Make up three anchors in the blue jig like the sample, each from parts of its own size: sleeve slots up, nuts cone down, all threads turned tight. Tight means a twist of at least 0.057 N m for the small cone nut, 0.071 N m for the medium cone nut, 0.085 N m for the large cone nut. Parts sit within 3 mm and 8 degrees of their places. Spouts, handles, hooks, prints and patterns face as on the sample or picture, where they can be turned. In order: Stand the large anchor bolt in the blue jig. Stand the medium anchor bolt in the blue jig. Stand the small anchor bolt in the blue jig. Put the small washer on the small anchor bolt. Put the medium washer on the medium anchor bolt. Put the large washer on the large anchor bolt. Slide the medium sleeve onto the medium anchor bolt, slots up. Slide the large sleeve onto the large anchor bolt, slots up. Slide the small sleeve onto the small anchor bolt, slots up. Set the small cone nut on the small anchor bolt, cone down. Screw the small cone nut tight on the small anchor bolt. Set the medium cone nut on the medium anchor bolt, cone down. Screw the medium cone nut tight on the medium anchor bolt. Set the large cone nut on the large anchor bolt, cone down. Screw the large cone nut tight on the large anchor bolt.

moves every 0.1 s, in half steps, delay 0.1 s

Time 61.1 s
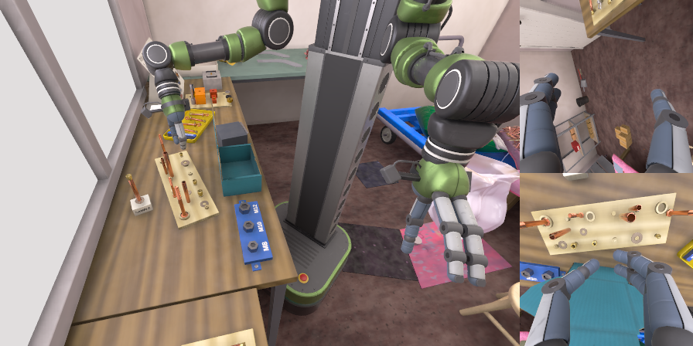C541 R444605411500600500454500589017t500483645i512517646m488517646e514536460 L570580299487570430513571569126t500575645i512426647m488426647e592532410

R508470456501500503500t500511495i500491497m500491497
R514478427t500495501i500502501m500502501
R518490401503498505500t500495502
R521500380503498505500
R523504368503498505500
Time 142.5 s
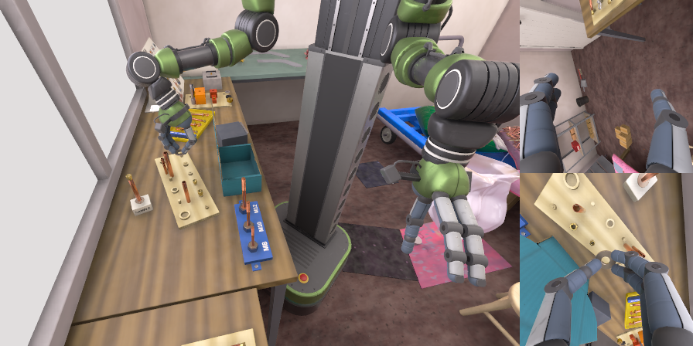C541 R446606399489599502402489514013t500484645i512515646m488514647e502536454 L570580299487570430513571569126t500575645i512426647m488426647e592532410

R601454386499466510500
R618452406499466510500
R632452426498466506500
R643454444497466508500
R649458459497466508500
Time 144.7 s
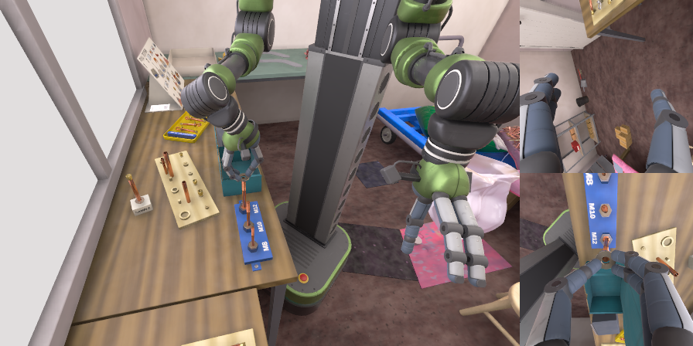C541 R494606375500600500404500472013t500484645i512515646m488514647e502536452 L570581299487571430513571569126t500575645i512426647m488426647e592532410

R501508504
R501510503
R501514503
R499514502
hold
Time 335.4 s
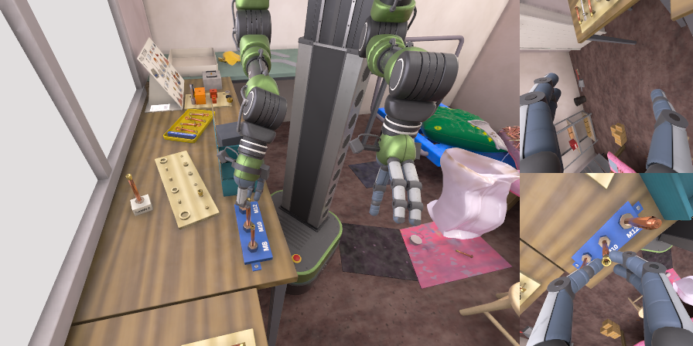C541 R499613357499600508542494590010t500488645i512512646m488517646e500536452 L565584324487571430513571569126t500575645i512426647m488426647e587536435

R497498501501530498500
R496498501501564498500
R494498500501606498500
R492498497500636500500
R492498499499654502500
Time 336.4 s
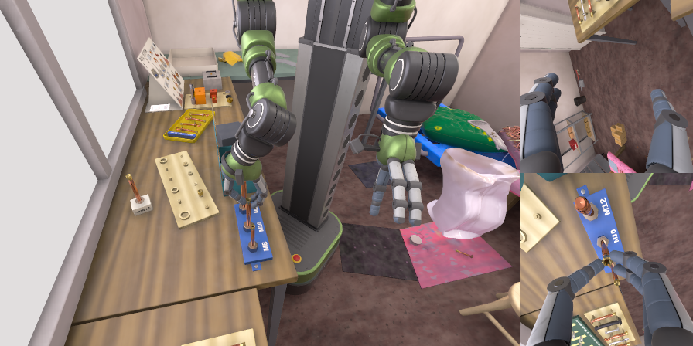C541 R498613357509600501596491473009t500489644i512513646m488517646e502526431 L565584324487571430513571569126t500575645i512426647m488426647e587536435

R492498512504666501500
R493498515504666501500
R495498515504666501500
R499498515502666501500
R502498513503666499500
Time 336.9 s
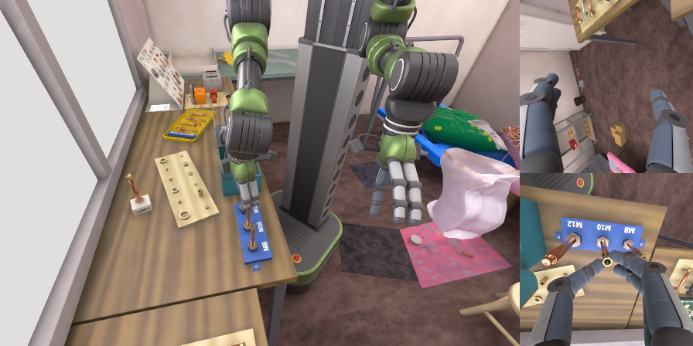C541 R497613358505600493519492402009t500489644i512513646m488517646e497522425 L565584324487571430513571569126t500575645i512426647m488426647e587536435

R504498514503666499500
R507498511501666498500
R509498511501666498500
R510498508501666498500
R513498506501666496500
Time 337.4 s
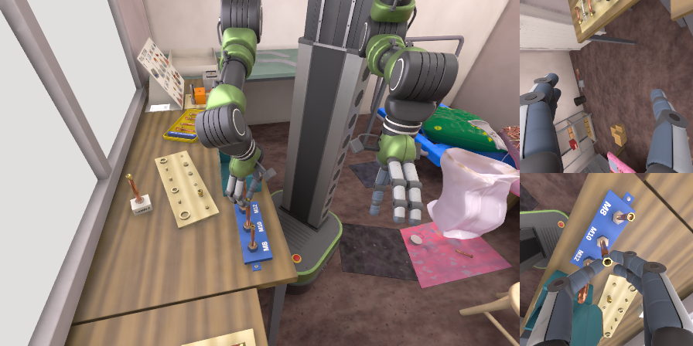C541 R497613359496600492422492438009t500489644i512513646m488517646e493529436 L565584324487571430513571569126t500575645i512426647m488426647e587536435

R511498504501666496500
R510498501499666497500
R509498499499664497500
R509498497499658497500
R508498496497638497500
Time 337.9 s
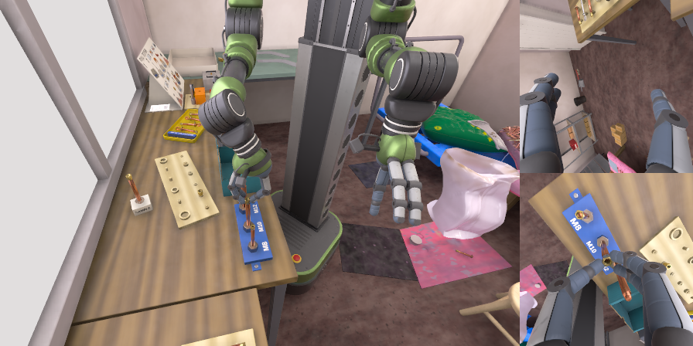C541 R499613360491600500409492541009t500489644i512513646m488517646e495535451 L565584324487571430513571569126t500575645i512426647m488426647e587536435

R508498496496612499500
R506498496496574499500
hold
hold
hold
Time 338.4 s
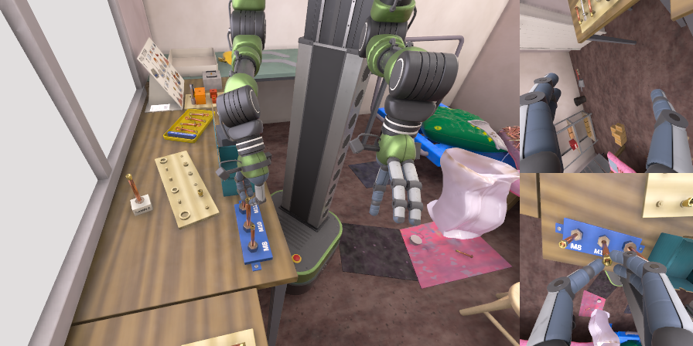C541 R500613359494600504449493586009t500489644i512513646m488517646e497537456 L565584324487571430513571569126t500575645i512426647m488426647e587536435

hold
hold
R501498504499498502500t500499501i500496499
R501496504499492502500i500499499
R500496506501466503500t500499500i500501500m500501500
R497496508502434501500t500499499i500503500m500503500
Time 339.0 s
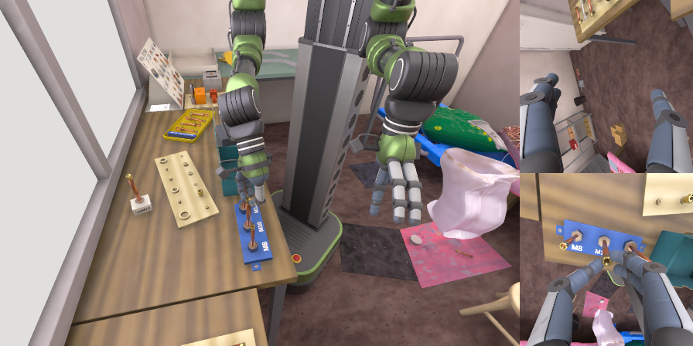C541 R500613359493600504448493585011t500487646i512513646m488517646e497537456 L565584324487570430513571569126t500575645i512426647m488426647e587536435

R497498509502396501500t500499499i500503500m500502500
R495498509500368500500m500499500
R496498507499350497500t500497500i500502500
R494498504499342497500
R493496502501338496500
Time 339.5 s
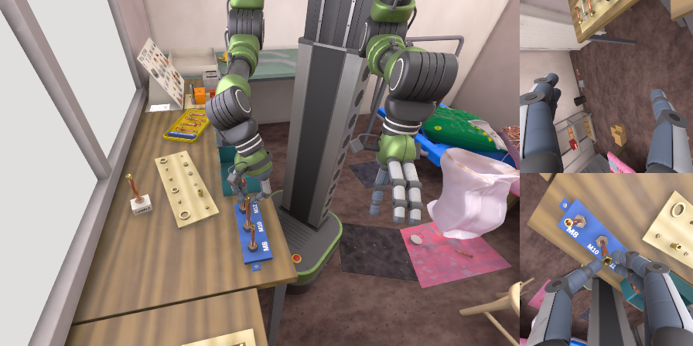C541 R499613360490600499405491528015t500485645i512516646m488518646e495534448 L565584324487571430513571569126t500575645i512426647m488426647e587536435

R493496502501338496500t500498500
R493496502503336497500
R494496500503338499500i500501500
R494496500503338499500t500499500
R494496498503338499500
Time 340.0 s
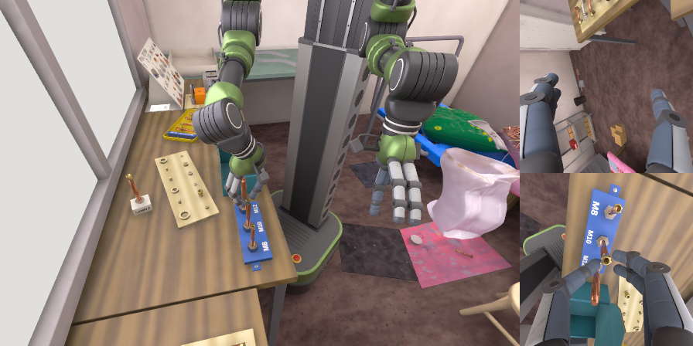C541 R497613360497600491430491429018t500483645i512517646m488517646e494527432 L565584324487571430513571569126t500575645i512426647m488426647e587536435

R497496497504338499500
R497496495504338499500
R500498494504336501500
R501498496502336501500
R503498497502336501500
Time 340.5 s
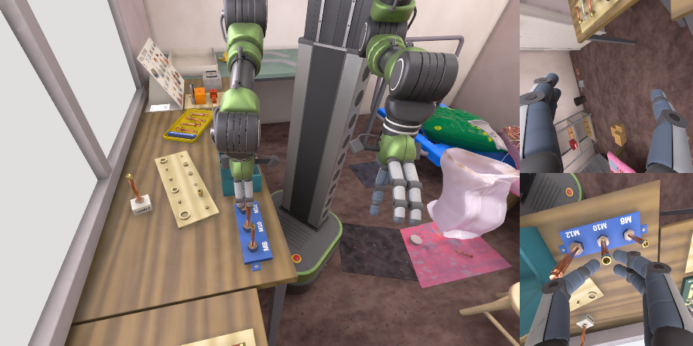C541 R497613358506600494529492405018t500482645i512518646m488517646e499522424 L565584324487571430513571569126t500575645i512426647m488426647e587536435

R503498497502338501500
R505498497501338503500
R505498497501338503500
R506498500501336503500
R508498503499336502500
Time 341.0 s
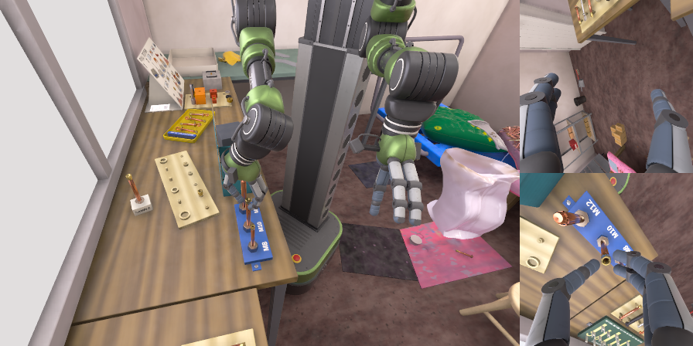C541 R498613357509600503598492480018t500482645i512518646m488517646e502528434 L565584324487571430513571569126t500575645i512426647m488426647e587536435

R507498504499336502500
R509496505497340501500
R506496506497354501500
R503496505497376501500
R501498503497416501500
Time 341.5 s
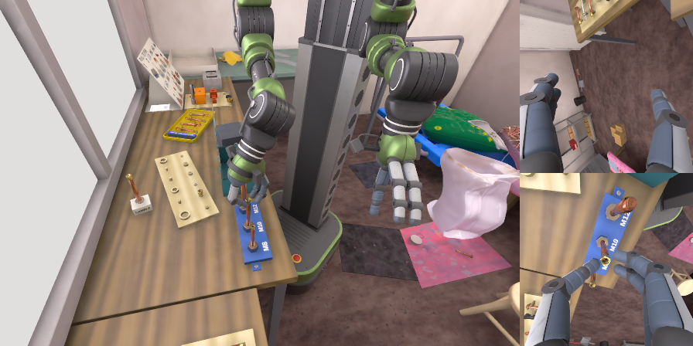C541 R500613357502600509566492575018t500482645i512518646m488517646e501535450 L565584324487570430513571569126t500575645i512426647m488426647e587536435

hold
R499500502497480501500
R499498502
hold
hold
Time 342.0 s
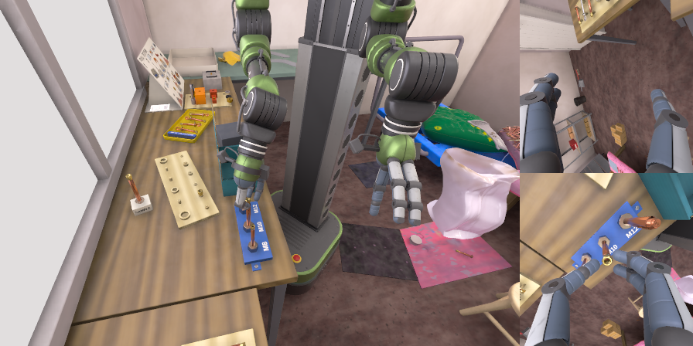C541 R499613357499600508542493590018t500482645i512518646m488517646e500536452 L565584324487571430513571569126t500575645i512426647m488426647e587536435

Rt500503501i500497500
Ri500495499
Rt500503501i500495499
Rt500504500i500495499
Ri500495499
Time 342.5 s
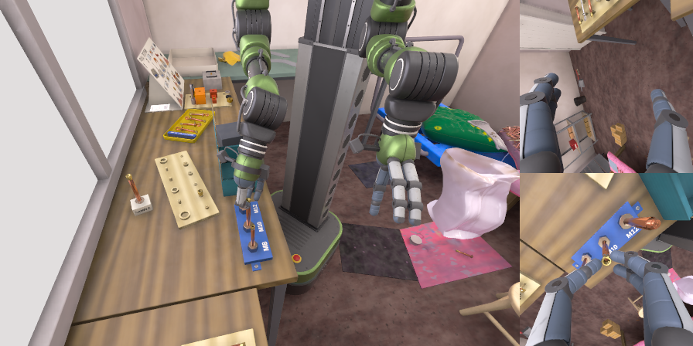C541 R499613357499600508542493590012t500486646i512513646m488517646e500536452 L565584324487571430513571569126t500575645i512426647m488426647e587536435

Ri500495499
Rt500503499i500494498
Rt500504499
Rt500505498
Rt500506498
Rt500507498
hold
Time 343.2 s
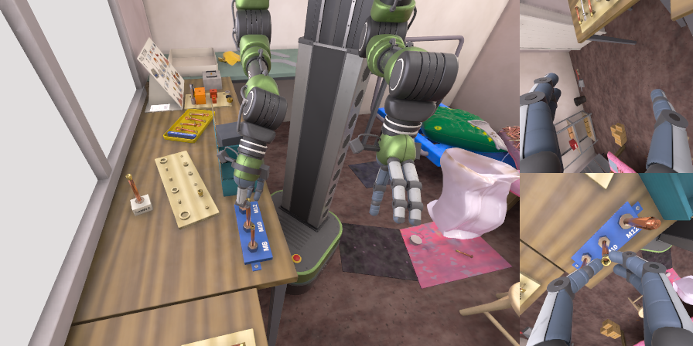C541 R499613357499600508542493590010t500488645i512512646m488517646e500536452 L565584324487571430513571569126t500575645i512426647m488426647e587536435

hold
R499498502501532498500
R498498499501566498500
R496498499501606498500
R492498497500634500500
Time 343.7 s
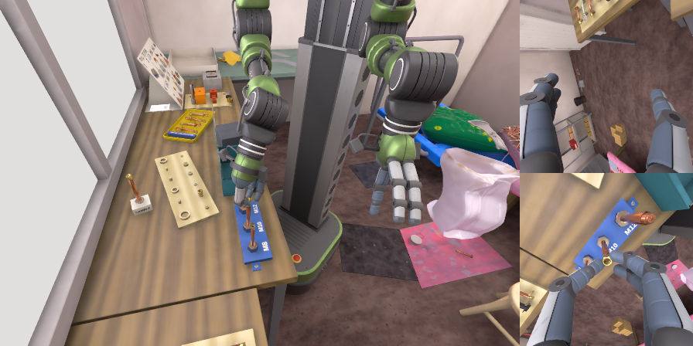C541 R499613357502600509564492576009t500489645i512513646m488517646e501535449 L565584324487570430513571569126t500575645i512426647m488426647e587536435

R490498499499652502500
R489498501499662502500
R489498503501664504500
R490498505501666503500
R491498508503666503500
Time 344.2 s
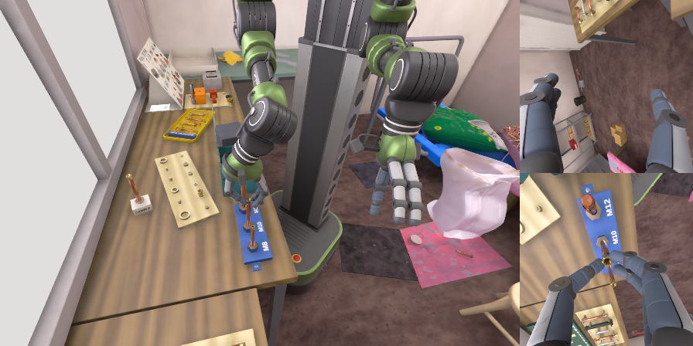C541 R498613357509600502598491483009t500489645i512513646m488517646e502528434 L565584324487571430513571569126t500575645i512426647m488426647e587536435

R492498510501666503500
R492498512504666501500
R493498515504666501500
R495498515502666501500
R499498515502666501500
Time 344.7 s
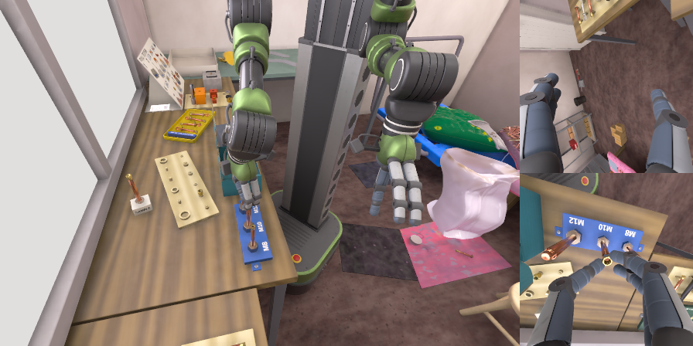C541 R497613358506600494529492405009t500489645i512513646m488517646e498522424 L565584324487571430513571569126t500575645i512426647m488426647e587536435

R502498513503666499500
R504498512503666499500
R507498511503666499500
R509498511503666499500
R509498509501666498500
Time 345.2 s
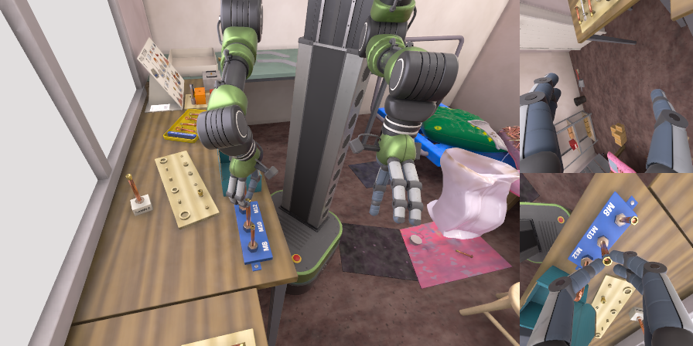C541 R497613359497600492429492430009t500489645i512513646m488517646e494527433 L565584324487571430513571569126t500575645i512426647m488426647e587536435

R513498506501666498500
R511498504499666497500
R510498501499666497500
R511500499499664497500
R509498497499658497500
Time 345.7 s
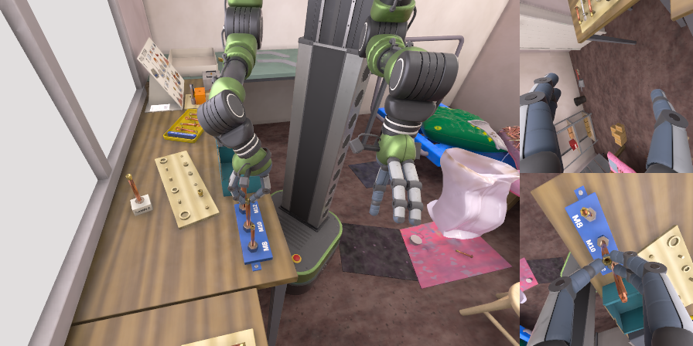C541 R499613360491600500406492532009t500489645i512513646m488517646e495535449 L565584324487570430513571569126t500575645i512426647m488426647e587536435

R508498496497638497500
R508498496496612499500
R506498496496572499500
R505498497498540499500
hold
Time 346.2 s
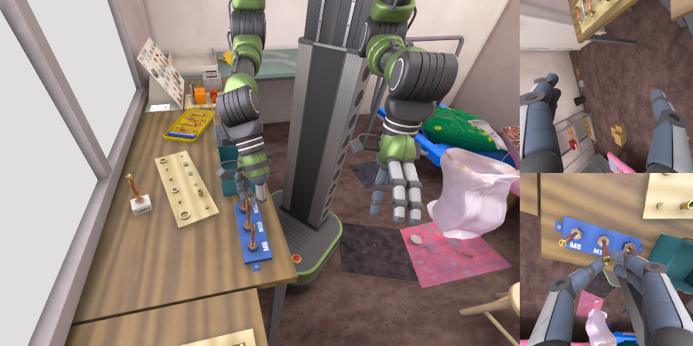C541 R500613359493600504448493585009t500489645i512513646m488517646e497537455 L565584324487571430513571569126t500575645i512426647m488426647e587536435

hold
hold
hold
R499498504497498501500t500499500i500495498
R499500504497490501500i500498499
R498500506497464501500i500501500m500501500
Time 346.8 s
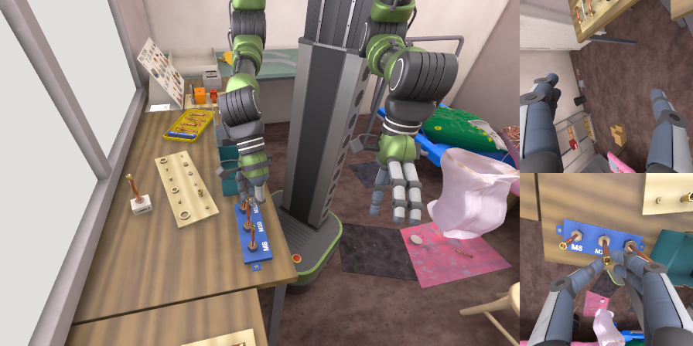C541 R500613359493600504450493586010t500488646i512513646m488517646e497537456 L565584324487571430513571569126t500575645i512426647m488426647e587536435

R497500508499434502500t500499500i500503500m500503500
R495500509501396503500t500498499i500504500m500504500
R495498509502368501500t500497500m500502500
R494498506500350500500t500498500m500498500
R494496504501342498500t500497500
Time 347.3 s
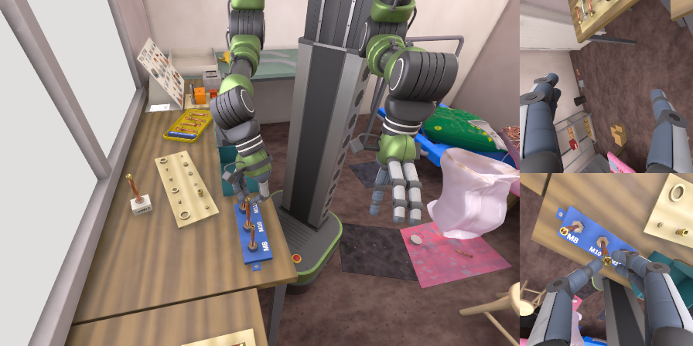C541 R499614360490600500412491547016t500485645i512516646m488520646e495535451 L565584324487571430513571569126t500575645i512426647m488426647e587536435

R495496503501338498500m500497500
R493496502501338498500t500497500
R491496501503336499500
R491496501503338499500
R494496500504338499500i500501501
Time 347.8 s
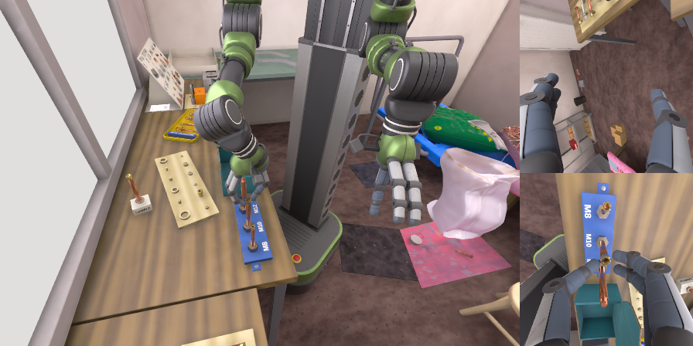C541 R497614360494599491416491446018t500482646i512517646m488517646e493529435 L565584324487571430513571569126t500575645i512426647m488426647e587536435

R496498499504338499500m500501501
R497496497504338499500
R497496495504338499500
R500496494504336501500
R502498494504336501500
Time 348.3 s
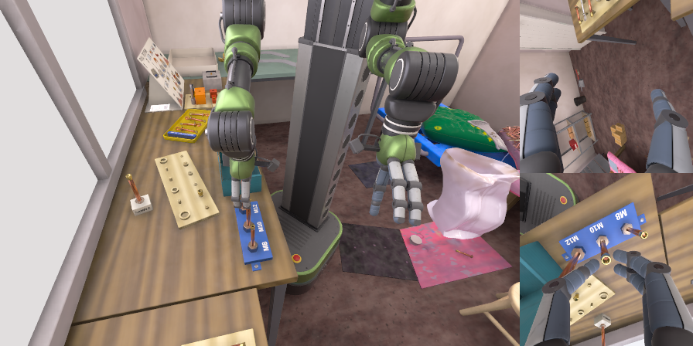C541 R496614358504600492508492401020t500482646i512518647m488518647e497522425 L565584324487571430513571569126t500575645i512426647m488426647e587536435

R504498495501336503500
R503498497501336503500
R505498497501338503500
R504498499501338503500
R506498500501338504500
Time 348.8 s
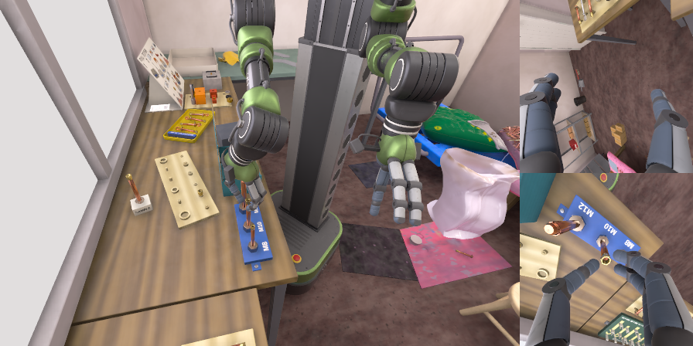C541 R497614357509600500591492460020t500481646i512518647m488518647e502526432 L565584324487571430513571569126t500575645i512426647m488426647e587536435

R508498503501336504500
R509498503499336504500
R509498505499340502500
R506496506499354502500
R503496505497376501500
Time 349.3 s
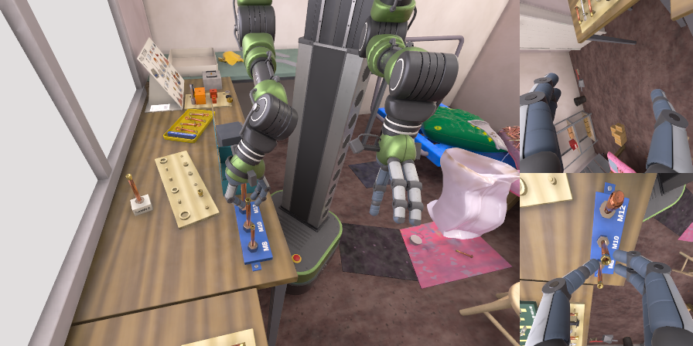C541 R499614357504600508578492561020t500481646i512518647m488518647e501534447 L565584324487571430513571569126t500575645i512426647m488426647e587536435

R501496503497416503500
R499498502
R499500502497480501500
hold
hold
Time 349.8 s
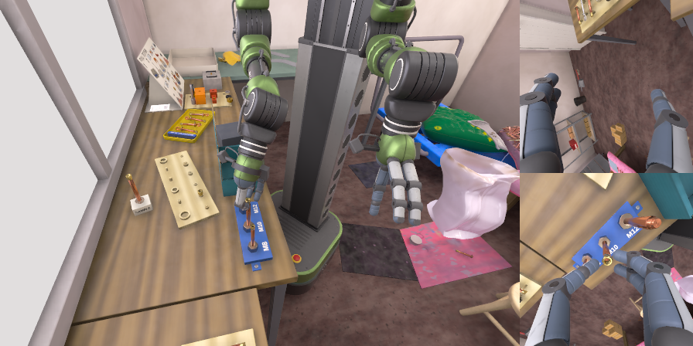C541 R499613357498600508543494590020t500481646i512518647m488518647e500536452 L565584324487571430513571569126t500575645i512426647m488426647e587536435

hold
Rt500504500i500497500
Ri500494498
Rt500505500
Rt500504500i500494498
Ri500495499
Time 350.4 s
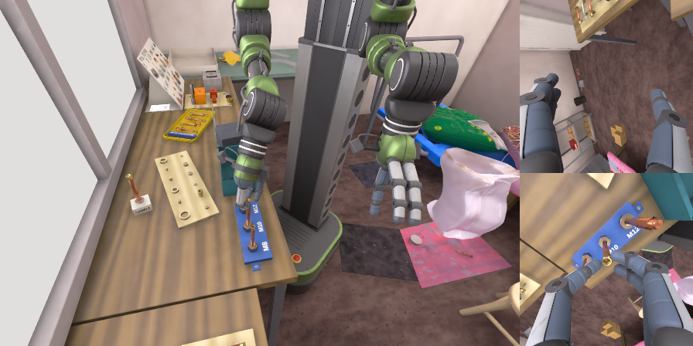C541 R499614357499600507542494590013t500486646i512513645m488518647e500536453 L565584324487571430513571569126t500575645i512426647m488426647e587536435

hold
Rt500503499i500495499
Rt500504499
Rt500505498
Rt500506498
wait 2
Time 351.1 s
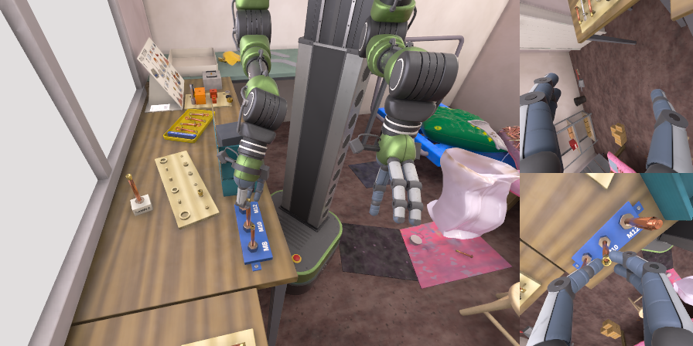C541 R499614357499600507542494590010t500488645i512512646m488518647e500536452 L565584324487571430513571569126t500575645i512426647m488426647e587536435

R499498502501530498500
R497498501501564496500
R496498499501606496500
R494498498501636498500
R492498499501654503500
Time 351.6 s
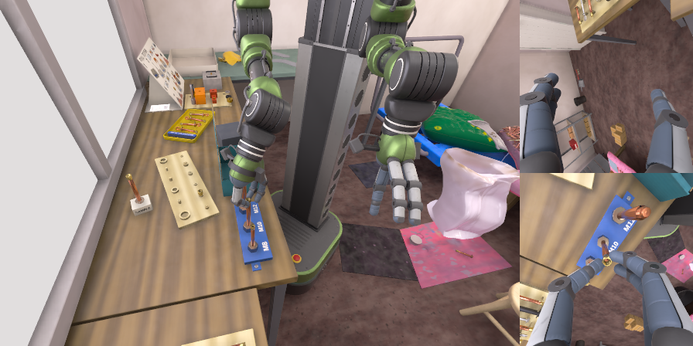C541 R499614357505600508577491564010t500488645i512513646m488518647e501534447 L565584324487570430513571569126t500575645i512426647m488426647e587536435

R489498501501662503500
R489496503501664504500
R488496504501666503500
R489496507501666503500
R491498509501666503500
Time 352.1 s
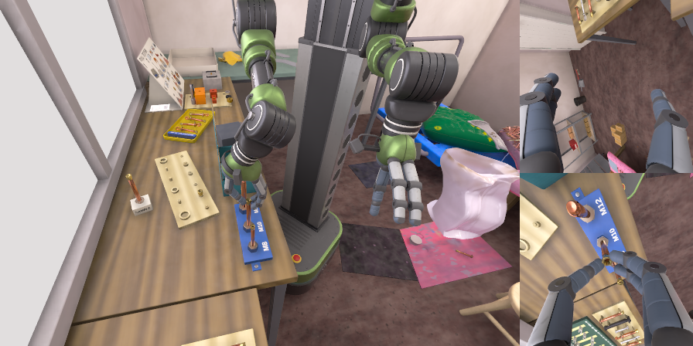C541 R498614357510600500592491462010t500488645i512513646m488518647e502526431 L565584324487571430513571569126t500575645i512426647m488426647e587536435

R494498513504666501500
R496498513504666501500
R497498514504666499500
R499498515502666501500
R501498515503666499500
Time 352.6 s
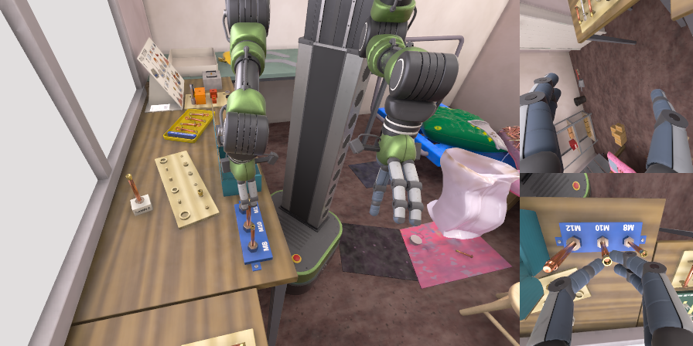C541 R497614358505600492508492401010t500488645i512513646m488518647e497522424 L565584324487571430513571569126t500575645i512426647m488426647e587536435

R504498514503666499500
R507498511503666499500
R509498509503666499500
R510498508501666498500
R511498506501666498500
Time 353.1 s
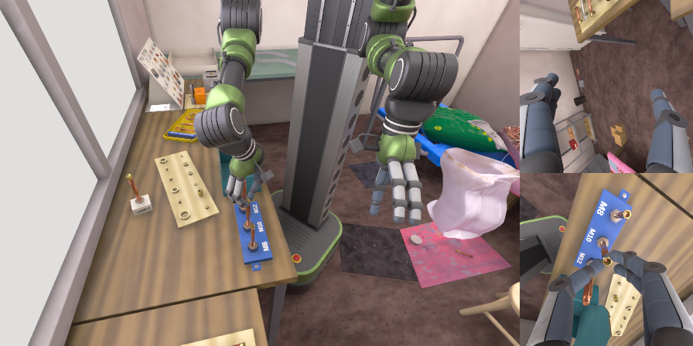C541 R498614359495600493415492448010t500488645i512513646m488518647e493529436 L565584324487571430513571569126t500575645i512426647m488426647e587536435

R511498506501666498500
R509498503499666496500
R511498499499664497500
R509498497499658497500
R508498496499638497500
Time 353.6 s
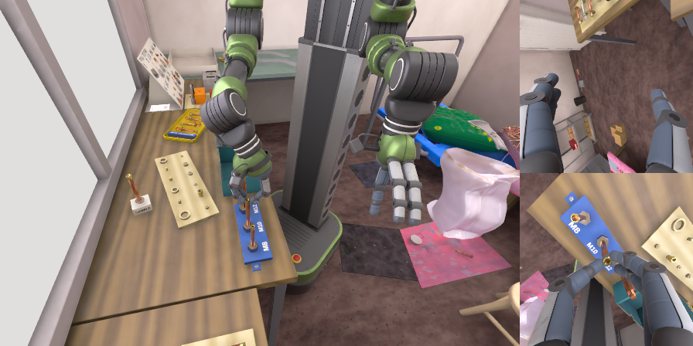C541 R499614360491600502414492551010t500488645i512513646m488518647e495535451 L565584324487570430513571569126t500575645i512426647m488426647e587536435

R508498496496612499500
R506498496496574499500
hold
hold
hold
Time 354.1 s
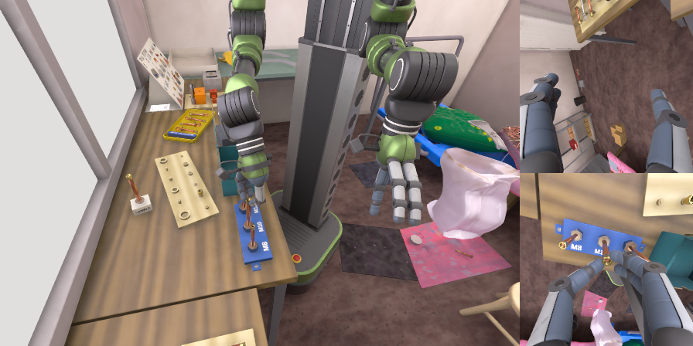C541 R500614359494600504450493586010t500488645i512513646m488518647e497537455 L565584324487571430513571569126t500575645i512426647m488426647e587536435

hold
hold
R501498504499498502500t500499500i500496499
R501498504499492502500t500499500i500499500
R500498506499466502500i500501500m500501500
R497498508500434500500t500499500i500503500m500503500
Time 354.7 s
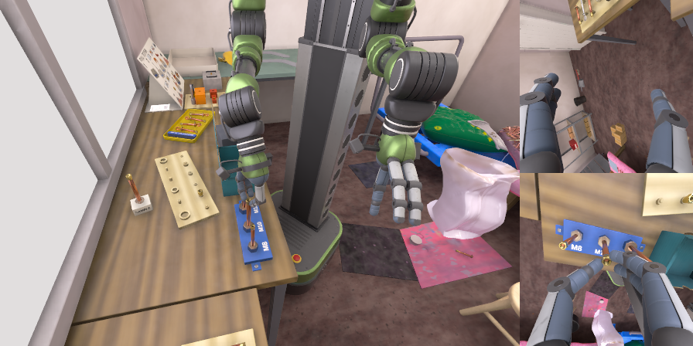C541 R500614359493600504446493584012t500487646i512513646m488518647e497537456 L565584324487570430513571569126t500575645i512426647m488426647e587536435

R495498509500396500500t500498500i500504500m500504500
R495498509500368500500t500497500m500502500
R494498506500350500500t500495500m500499500
R494498504501340498500m500497500
R493496502501338496500
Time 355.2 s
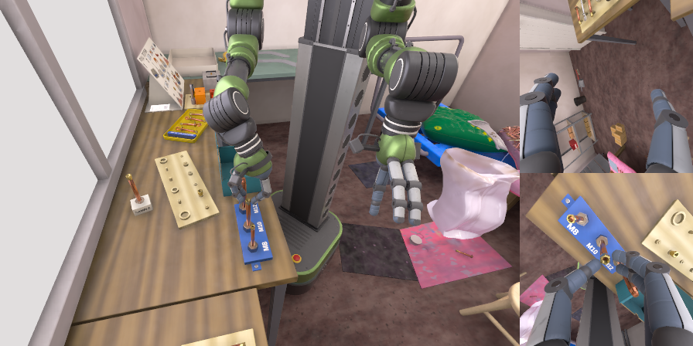C541 R499614360490600498402491518019t500482646i512517646m488520647e495534448 L565584324487571430513571569126t500575645i512426647m488426647e587536435

R493496502501336496500i500501500
R493496502501338496500
R494496500503338499500
R494496500503338499500
R494496498503338499500
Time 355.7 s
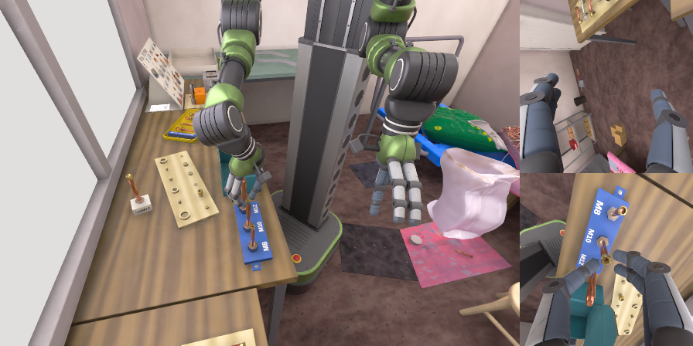C541 R497614359498600491438491422020t500481646i512517647m488518647e494527432 L565584324487571430513571569126t500575645i512426647m488426647e587536435

R497496497503336499500
R497496495504336501500
R500496494504336501500
R502498494504338501500
R503498497502338501500
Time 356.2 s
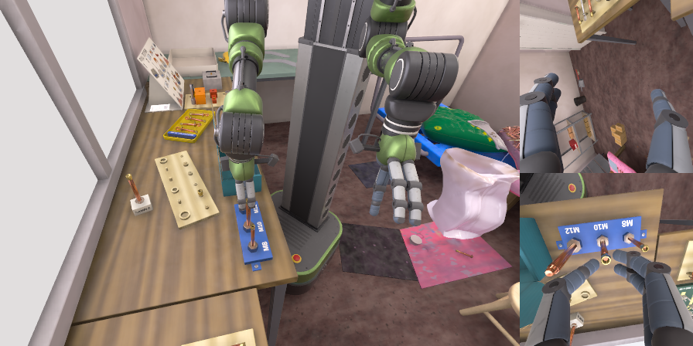C541 R497614358507600494539492408020t500481646i512517647m488518647e499521424 L565584324487571430513571569126t500575645i512426647m488426647e587536435

R503498497501338503500
R505498497501336503500
R505498497501336503500
R508498501501336503500
R508498503499338502500
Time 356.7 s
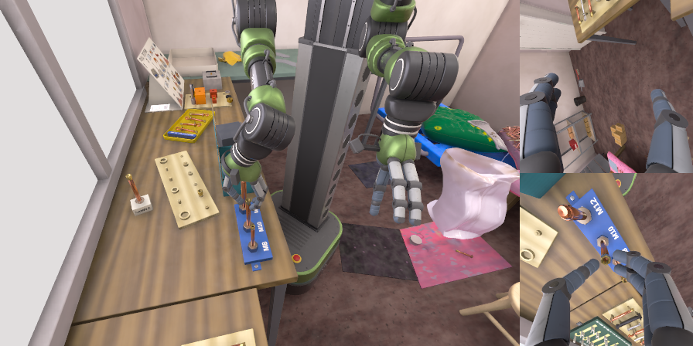C541 R498614357508600504599492492020t500481646i512517647m488518647e502528434 L565584324487571430513571569126t500575645i512426647m488426647e587536435

R508498503499338502500
R507498504497340501500
R506496506497354501500
R503496505497376501500
R501496503497416503500
